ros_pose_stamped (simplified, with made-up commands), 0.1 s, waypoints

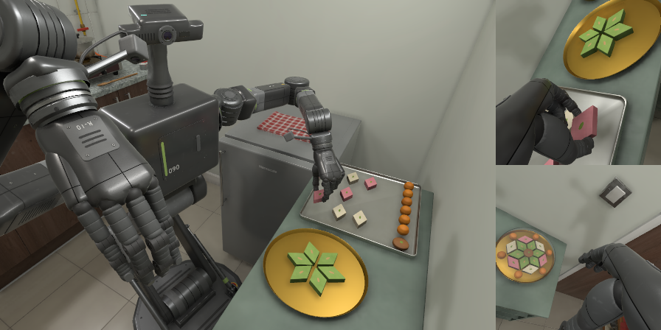R 423 -320 399, 0 0 -100, 100 0 0, 96, tips 15 -12 123, 21 106 124, 4 106 125, -13 107 122, -28 104 102. L 385 267 63, 0 0 -100, -85 52 1, 19, tips 15 -23 124, 15 -71 125, 6 -44 67, -10 -41 60, -21 -41 53. Base. Camera 669 -420 655, -53 63 -57, 76 66 2
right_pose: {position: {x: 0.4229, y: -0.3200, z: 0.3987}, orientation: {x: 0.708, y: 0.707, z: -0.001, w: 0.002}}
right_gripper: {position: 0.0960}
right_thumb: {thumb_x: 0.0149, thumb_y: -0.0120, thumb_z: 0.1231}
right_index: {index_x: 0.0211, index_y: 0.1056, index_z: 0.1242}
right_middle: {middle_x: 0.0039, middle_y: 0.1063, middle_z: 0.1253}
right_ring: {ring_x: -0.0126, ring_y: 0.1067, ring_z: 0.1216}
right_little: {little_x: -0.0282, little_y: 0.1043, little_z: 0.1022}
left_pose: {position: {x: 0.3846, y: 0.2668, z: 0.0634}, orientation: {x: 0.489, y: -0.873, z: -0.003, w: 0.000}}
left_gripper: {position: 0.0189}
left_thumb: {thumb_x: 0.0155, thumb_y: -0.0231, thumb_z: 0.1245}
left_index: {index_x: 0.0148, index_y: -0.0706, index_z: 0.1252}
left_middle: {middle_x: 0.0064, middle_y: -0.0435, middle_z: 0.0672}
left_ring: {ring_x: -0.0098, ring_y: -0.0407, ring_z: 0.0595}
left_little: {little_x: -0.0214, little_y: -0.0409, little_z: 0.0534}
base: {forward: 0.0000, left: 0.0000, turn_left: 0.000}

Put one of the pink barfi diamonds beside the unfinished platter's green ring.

right_pose: {position: {x: 0.4232, y: -0.3205, z: 0.3985}, orientation: {x: 0.708, y: 0.707, z: 0.000, w: -0.001}}
left_pose: {position: {x: 0.4009, y: 0.1729, z: 0.0633}, orientation: {x: 0.413, y: -0.911, z: -0.001, w: -0.002}}
left_gripper: {position: 0.0045}
left_thumb: {thumb_x: 0.0160, thumb_y: -0.0290, thumb_z: 0.1236}
left_index: {index_x: 0.0161, index_y: -0.0652, index_z: 0.1244}
left_middle: {middle_x: 0.0064, middle_y: -0.0435, middle_z: 0.0671}
left_ring: {ring_x: -0.0100, ring_y: -0.0410, ring_z: 0.0602}
left_little: {little_x: -0.0210, little_y: -0.0409, little_z: 0.0533}
base: {forward: -0.0004, left: 0.0000, turn_left: 0.000}
